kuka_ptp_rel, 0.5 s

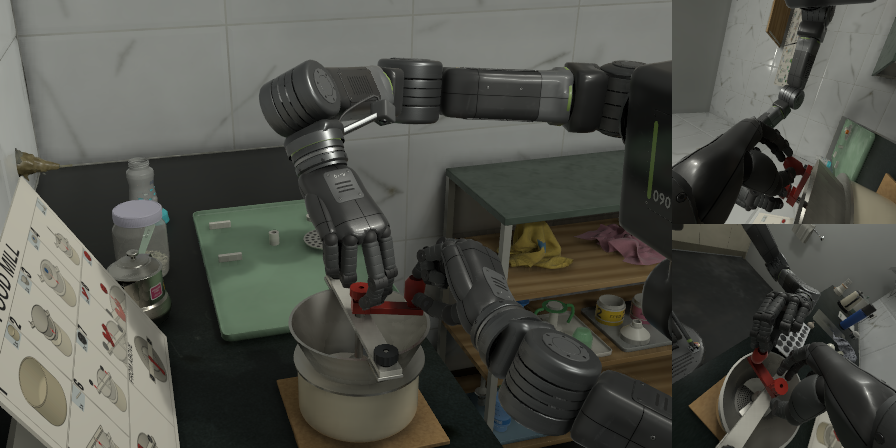R joints 97 15 -80 65 119 -80 -56, 520 18 174, 0 0 -100, -26 96 0, 34, tips 15 23 124, 24 71 125, 6 72 125, -10 40 66, -21 39 59. L joints 46 47 -43 108 142 -41 -106, 451 45 177, 41 -80 -44, 39 59 -71, 15, tips 15 -32 124, 24 -62 125, 7 -62 126, -10 -40 65, -21 -39 59. Torso joints 254. Base. Camera 739 738 589, -23 -88 -41, -97 26 -1

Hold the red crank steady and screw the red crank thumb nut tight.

R: PTP_REL {A1 0.93, A2 -12.13, A3 0.75, A4 -21.59, A5 2.17, A6 -20.42, A7 -29.88}
R: GRIP(33.1)
L: PTP_REL {A1 0.07, A2 0.00, A3 -0.07, A4 0.09, A5 -0.08, A6 0.11, A7 0.09}
L: GRIP(13.5)
L: SET_middle({middle_x -1.0, middle_y 0.8, middle_z -0.6})
